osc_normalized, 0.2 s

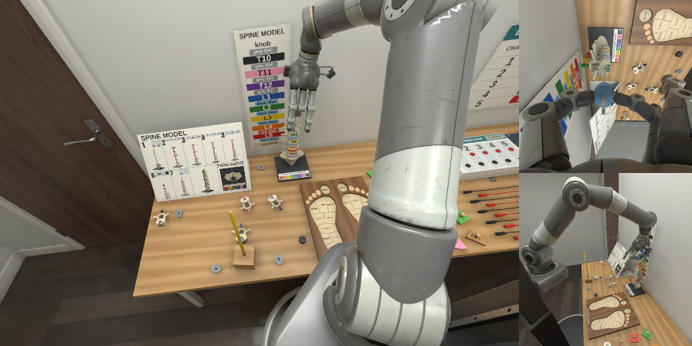R 521 -444 335, 14 14 -98, -69 72 0, 29, tips 0 -29 158, 30 101 174, 0 23 160, -30 97 175. Base. Camera 122 156 858, 46 -44 -77, -76 -64 -8

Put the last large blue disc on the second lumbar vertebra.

[0.004, 0.004, -0.127, 0.186, -0.196, -0.003, 0.83, 0.000, 0.000, 0.000, 0.000, 0.000, 0.000, 0.000, 0.000, 0.000, 0.000, 0.000, 0.000, 0.000, 0.000, 0.000]
